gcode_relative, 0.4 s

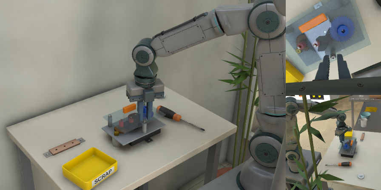R 390 225 954, -1 0 -100, -34 -94 1, 16. Camera -422 875 1617, 68 -54 -49, -61 -79 2

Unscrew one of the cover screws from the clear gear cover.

G91 G1 X0.0 Y-0.5 Z-2.1 A0.0 B-0.1 C-36.4 S15.8
